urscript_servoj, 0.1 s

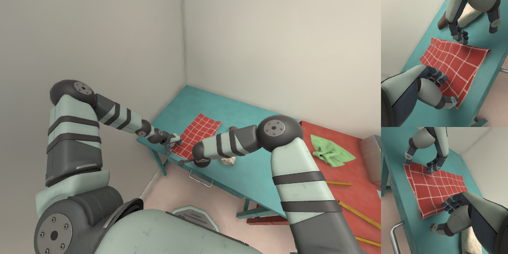R joints 103 -14 53 101 53 29 9, 416 82 852, -5 -1 -100, 96 26 -5, 45, tips 13 11 104, 18 68 105, 3 68 105, -10 69 102. L joints 116 42 18 118 4 20 -61, 443 217 845, -8 -1 -100, -89 45 7, 44, tips 12 -11 104, 18 -67 105, 4 -68 105, -11 -68 102. Torso joints 771. Base. Head 18 52. Camera 126 26 1497, 58 19 -79, 31 -95 0
servoj([1.8012, -0.2396, 0.9190, 1.7697, 0.9206, 0.4989, 0.1512]) # right
rq_move(113) # right
set_thumb([0.013, 0.011, 0.104]) # right
set_index([0.018, 0.068, 0.105]) # right
set_middle([0.003, 0.068, 0.105]) # right
set_ring([-0.010, 0.069, 0.102]) # right
servoj([2.0214, 0.7340, 0.3133, 2.0529, 0.0669, 0.3436, -1.0721]) # left
rq_move(115) # left
set_thumb([0.012, -0.011, 0.104]) # left
set_index([0.018, -0.067, 0.105]) # left
set_middle([0.004, -0.068, 0.105]) # left
set_ring([-0.011, -0.068, 0.102]) # left
set_torso([0.771])
set_base([0.000, 0.000, 0.0000])
set_head([0.3142, 0.9089])

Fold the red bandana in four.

servoj([1.6806, -0.2648, 1.0024, 1.6110, 0.9956, 0.4940, 0.0501]) # right
set_thumb([0.013, 0.010, 0.104]) # right
set_index([0.018, 0.069, 0.105]) # right
servoj([2.0044, 0.7253, 0.3035, 2.0497, 0.0877, 0.4066, -1.0506]) # left
rq_move(114) # left
set_thumb([0.013, -0.011, 0.104]) # left
set_index([0.018, -0.068, 0.105]) # left
set_ring([-0.010, -0.069, 0.102]) # left
set_torso([0.773])
set_base([0.000, 0.000, 0.0002])
